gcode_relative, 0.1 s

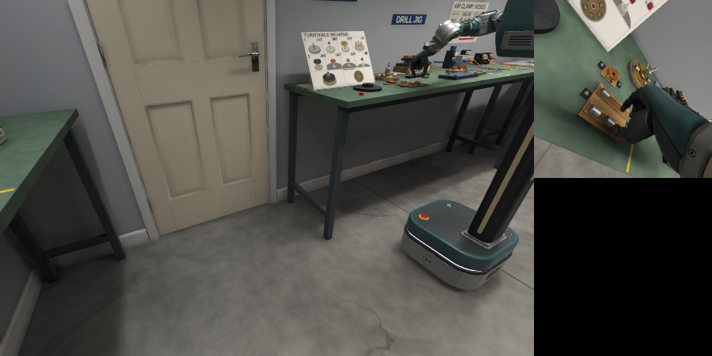R 451 -25 908, 1 -26 -97, 100 -1 1, 17, tips 15 25 124, 15 69 125, 6 43 73, -10 40 66, -21 39 59. Base. Camera -437 1315 1100, 78 -38 -50, -45 -89 -2

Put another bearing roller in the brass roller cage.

G91 G1 X0.0 Y0.0 Z-0.6 A0.0 B-0.2 C-0.3 S16.7
